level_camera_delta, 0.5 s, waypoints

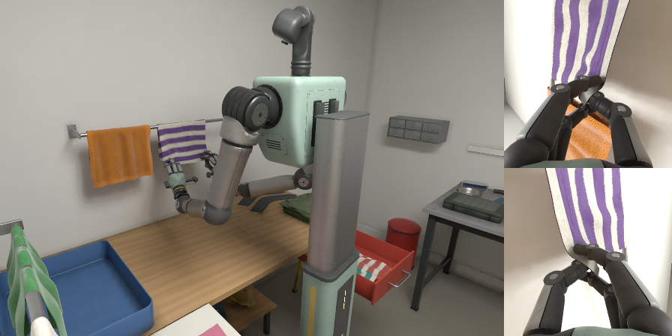R -232 404 1497, -65 -58 49, 46 -82 -35, 0, tips 0 0 142, 23 -11 140, 0 15 150, -23 -14 139. L -380 408 1365, -40 -58 71, -29 81 50, 0, tips 0 -1 143, 23 10 142, 0 -15 150, -23 14 139. Base. Camera 1550, 0 30 95, 100 -1 0

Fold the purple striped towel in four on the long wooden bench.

R489514513503500504500t500522485i500498499m500473489r500500500 L489514511504500503501t500479485i500504498m500526489r500500500 B500500501
